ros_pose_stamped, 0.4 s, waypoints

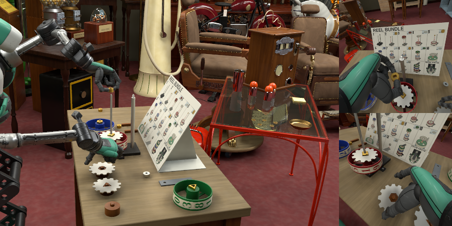R 466 -300 67, -10 49 -87, 96 27 4, 96, tips 16 -10 124, 23 99 126, 6 104 125, -10 40 66, -22 39 59. L 525 -118 257, 23 -39 -89, -90 -44 -4, 7, tips 18 -30 107, 19 -61 108, 6 -45 63, -10 -42 56, -22 -42 51. Base. Camera 308 -1595 736, 28 89 -35, 96 -28 5
right_pose: {position: {x: 0.4664, y: -0.2998, z: 0.0670}, orientation: {x: -0.579, y: -0.773, z: -0.172, w: 0.193}}
right_gripper: {position: 0.0960}
right_thumb: {thumb_x: 0.0156, thumb_y: -0.0104, thumb_z: 0.1236}
right_index: {index_x: 0.0230, index_y: 0.0994, index_z: 0.1263}
right_middle: {middle_x: 0.0064, middle_y: 0.1041, middle_z: 0.1253}
right_ring: {ring_x: -0.0098, ring_y: 0.0403, ring_z: 0.0660}
right_little: {little_x: -0.0218, little_y: 0.0394, little_z: 0.0594}
left_pose: {position: {x: 0.5254, y: -0.1178, z: 0.2575}, orientation: {x: 0.823, y: -0.517, z: 0.208, w: 0.109}}
left_gripper: {position: 0.0075}
left_thumb: {thumb_x: 0.0181, thumb_y: -0.0304, thumb_z: 0.1067}
left_index: {index_x: 0.0185, index_y: -0.0612, index_z: 0.1084}
left_middle: {middle_x: 0.0062, middle_y: -0.0445, middle_z: 0.0629}
left_ring: {ring_x: -0.0100, ring_y: -0.0423, ring_z: 0.0559}
left_little: {little_x: -0.0218, little_y: -0.0419, little_z: 0.0507}
base: {forward: 0.0000, left: 0.0000, turn_left: 0.000}

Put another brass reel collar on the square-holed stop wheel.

right_pose: {position: {x: 0.4662, y: -0.2998, z: 0.0672}, orientation: {x: -0.579, y: -0.773, z: -0.173, w: 0.194}}
right_gripper: {position: 0.0957}
right_thumb: {thumb_x: 0.0154, thumb_y: -0.0103, thumb_z: 0.1236}
right_index: {index_x: 0.0233, index_y: 0.1037, index_z: 0.1247}
right_ring: {ring_x: -0.0099, ring_y: 0.0403, ring_z: 0.0653}
right_little: {little_x: -0.0216, little_y: 0.0395, little_z: 0.0595}
left_pose: {position: {x: 0.5291, y: -0.1233, z: 0.1405}, orientation: {x: 0.823, y: -0.519, z: 0.204, w: 0.106}}
left_gripper: {position: 0.0006}
left_thumb: {thumb_x: 0.0182, thumb_y: -0.0354, thumb_z: 0.1034}
left_index: {index_x: 0.0200, index_y: -0.0523, index_z: 0.1042}
left_middle: {middle_x: 0.0062, middle_y: -0.0445, middle_z: 0.0628}
left_ring: {ring_x: -0.0101, ring_y: -0.0425, ring_z: 0.0558}
left_little: {little_x: -0.0214, little_y: -0.0419, little_z: 0.0506}
